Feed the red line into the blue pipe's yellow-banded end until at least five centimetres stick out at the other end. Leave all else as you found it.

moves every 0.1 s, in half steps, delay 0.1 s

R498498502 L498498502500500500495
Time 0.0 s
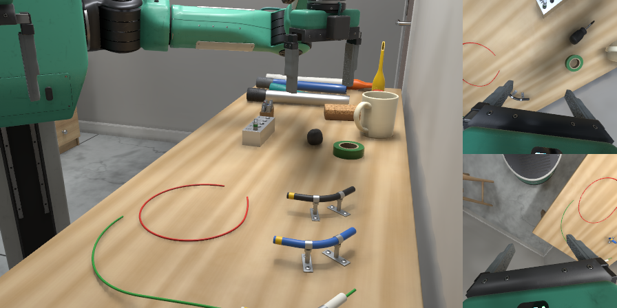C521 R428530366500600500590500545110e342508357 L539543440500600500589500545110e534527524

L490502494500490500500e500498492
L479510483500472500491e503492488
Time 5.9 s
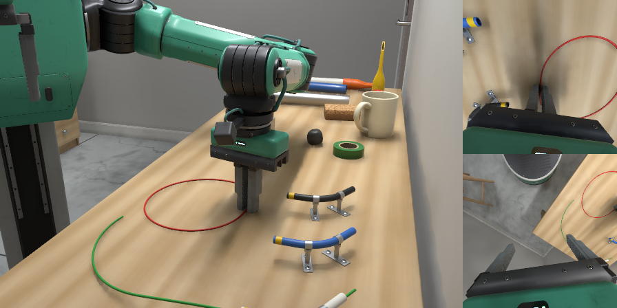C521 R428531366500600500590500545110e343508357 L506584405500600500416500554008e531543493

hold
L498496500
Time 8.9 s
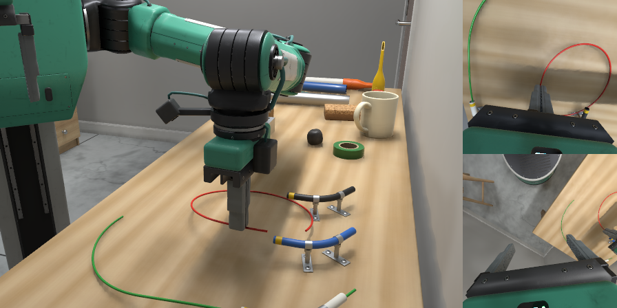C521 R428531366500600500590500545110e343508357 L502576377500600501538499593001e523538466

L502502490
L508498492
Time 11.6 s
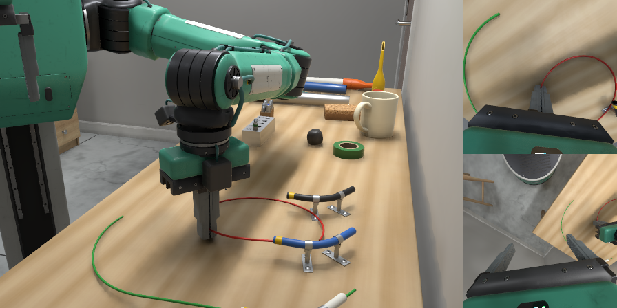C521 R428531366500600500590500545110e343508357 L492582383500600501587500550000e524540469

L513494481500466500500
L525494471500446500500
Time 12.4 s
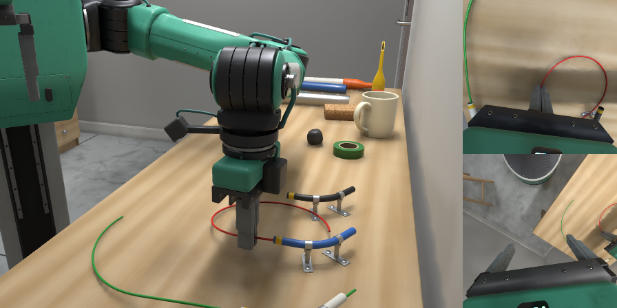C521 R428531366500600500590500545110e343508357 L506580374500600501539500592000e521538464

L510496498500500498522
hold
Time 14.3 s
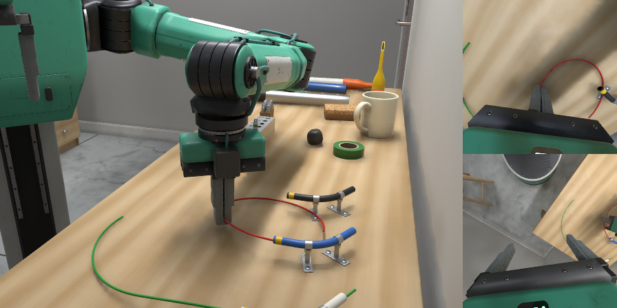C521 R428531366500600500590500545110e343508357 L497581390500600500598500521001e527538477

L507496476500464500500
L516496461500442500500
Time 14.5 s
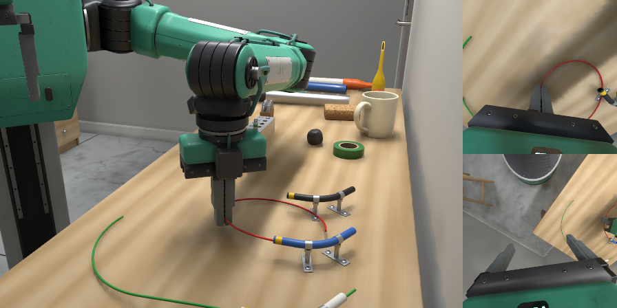C521 R428530366500600500590500545110e343508357 L497580388500600500595500530001e527538476

L524496449500424500500
L535496448500416498500e480500457
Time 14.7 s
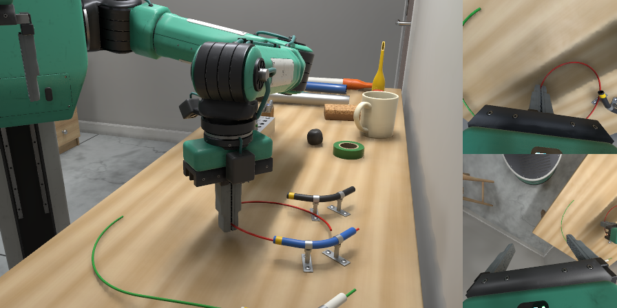C521 R428531366500600500590500545110e343508357 L500580383499600501585500552001e525538473

L538496452500416498500e482494461
L534496466498432498500
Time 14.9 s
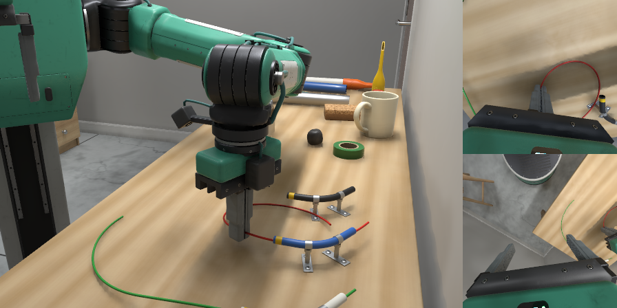C521 R428531366500600500590500545110e343508357 L504580378500600501564499576001e523539468

L527498479498450500500
L514498491500474500500
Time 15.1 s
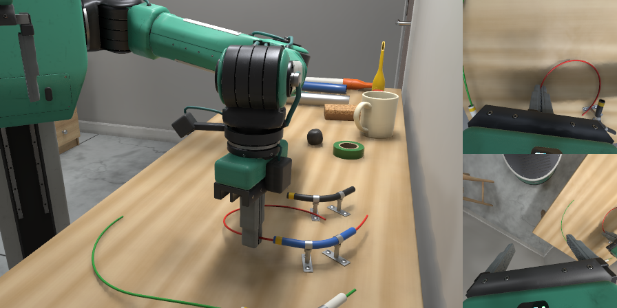C521 R428531366500600500590500545110e343508357 L508580374500600501545500589001e522538465

L504498498500492498500
hold
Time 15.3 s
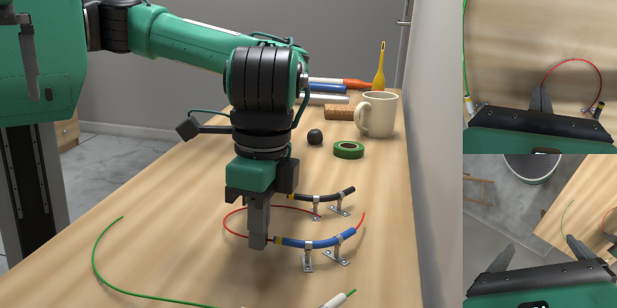C521 R428531366500600500590500545110e342508357 L509580373499600501538499592001e522538464

L498498502
L498498502500500500523
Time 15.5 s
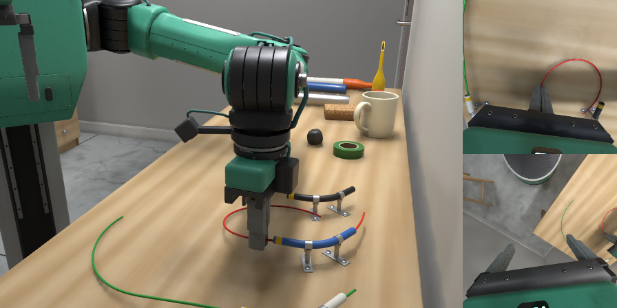C521 R428531366500600500590500545110e342508357 L509580373500600501538499592001e522538464

hold
hold
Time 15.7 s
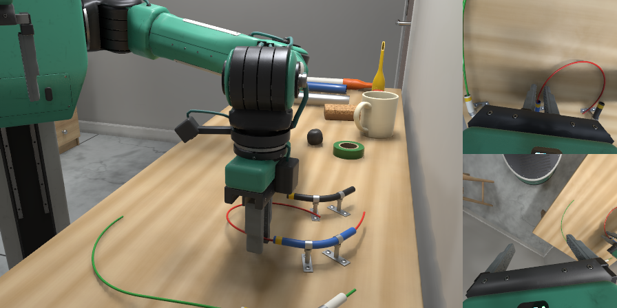C521 R428531366500600500590500545110e342508357 L509580373500600501538499592024e522538464

hold
L498494500500500500517
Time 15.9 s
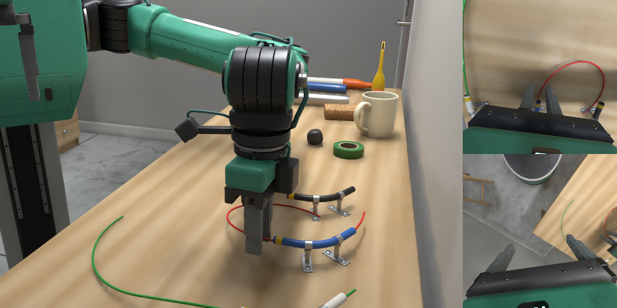C521 R428531366500600500590500545110e342508357 L509580373500600501538499592024e522538464

L498480500
L498462502500500500521
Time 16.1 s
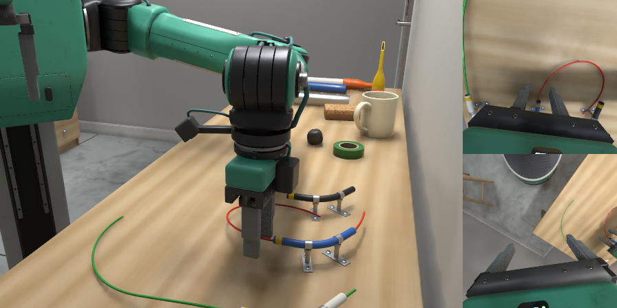C521 R428531366500600500590500545110e342508357 L509579373500600501538499592041e521538464

L498440508
L499422514500500500522
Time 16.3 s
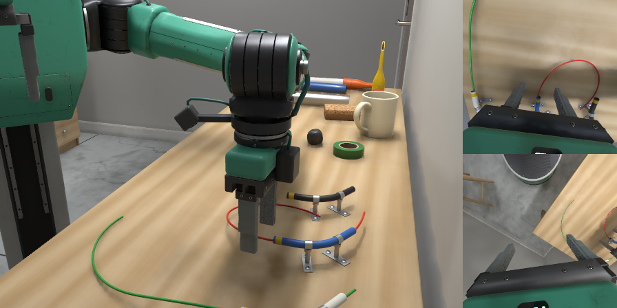C521 R428531366500600500590500545110e342508357 L509575373500600501538499592062e522536464

L501418524e510460508
L502422534500500500518e517444521
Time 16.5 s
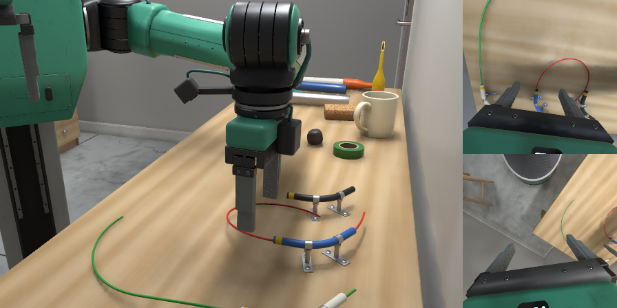C521 R428531366500600500590500545110e342508357 L509566375500600501538500592083e522533464

L502430538e517446525
L502438536500500500509e515448525
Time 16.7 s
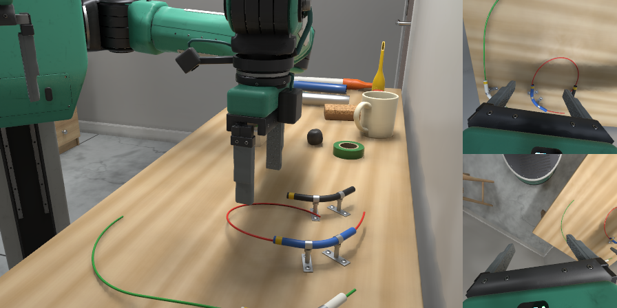C521 R428531366500600500590500545110e342508357 L510558379500600500538500593101e524527467

L501452530e511460521
L499464522e505470514
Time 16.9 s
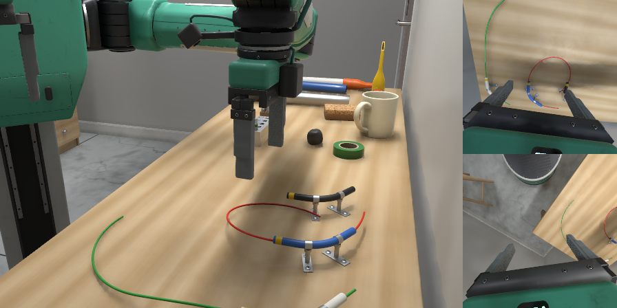C521 R428531366500600500590500545110e342508357 L510552383500600500538500592110e526522470

L500480510e502480506
hold
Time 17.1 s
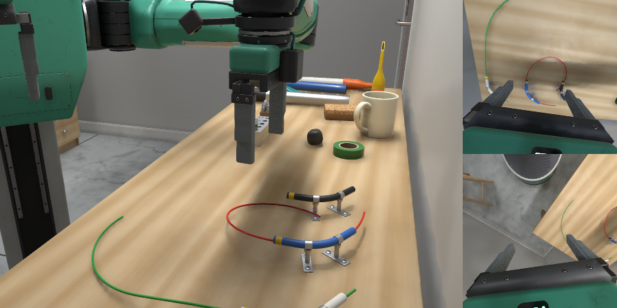C521 R428530366500600500590500545110e342508357 L510549384500600500538500592110e527518472

hold
hold
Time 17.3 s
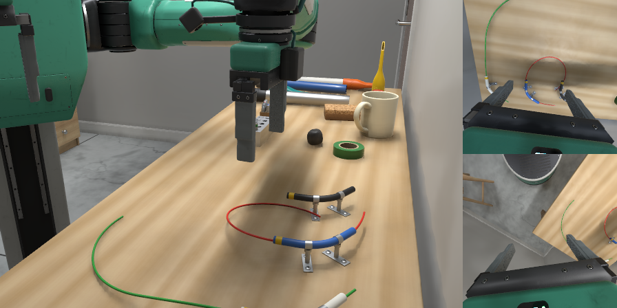C521 R428531366500600500590500545110e343508357 L510549384500600500538500592110e527517473

hold
hold
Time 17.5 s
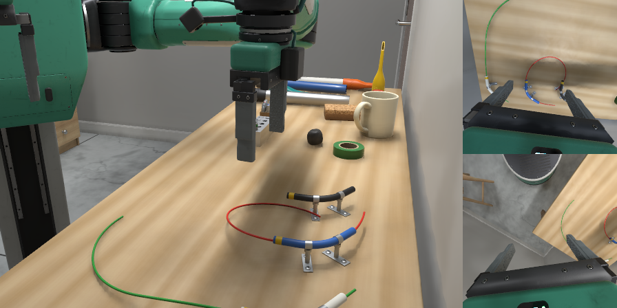C521 R428531366500600500590500545110e343508357 L510549384500600500538500592110e527517473

hold
hold
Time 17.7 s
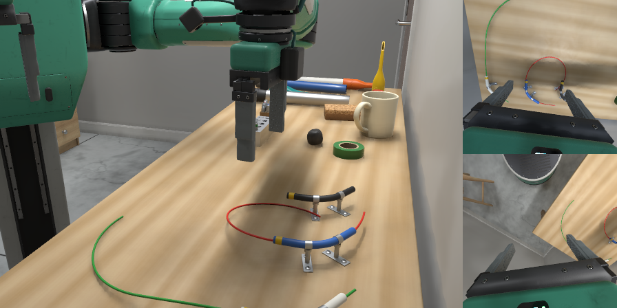C521 R428531366500600500590500545110e343508357 L510549384500600500538500592110e527517473

hold
hold
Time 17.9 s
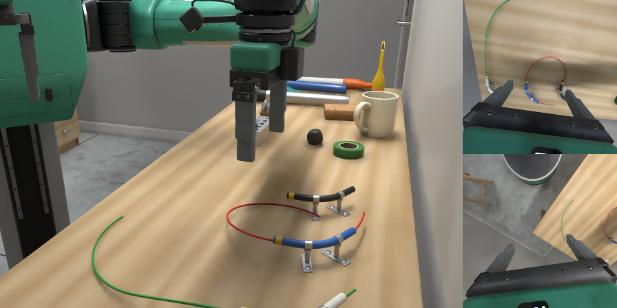C521 R428531366500600500590500545110e343508357 L510549384500600500538500592110e527517473

hold
hold
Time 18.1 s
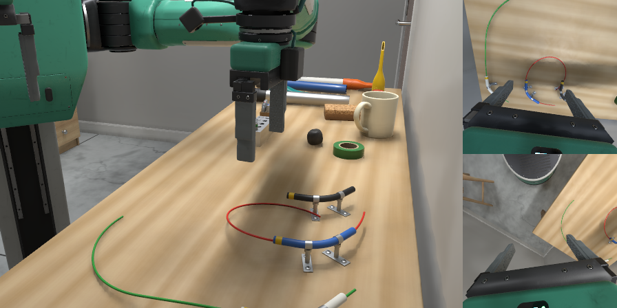C521 R428531366500600500590500545110e343508357 L510549384500600500538500592110e527517473

done
